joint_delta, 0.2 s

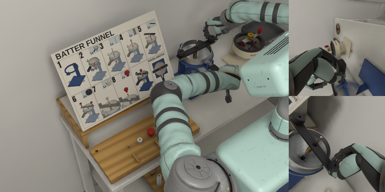R joints 72 70 -77 82 92 -49 37, 596 -347 219, -1 0 -100, 99 17 -1, 21, tips 11 22 104, 20 55 105, 5 56 105. L joints 91 -5 -93 70 41 -51 37, 444 -269 186, 71 0 -71, 0 100 0, 18, tips 12 -24 104, 17 -54 105, 4 -55 105. Torso joints 329. Base. Camera -239 542 1230, 55 -37 -75, -57 -82 -1

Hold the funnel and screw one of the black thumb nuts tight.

R541478453549348353956485t502511497i499494499m500494498 L501500501500501499500485t503476491i500518493m500509496 B500500500
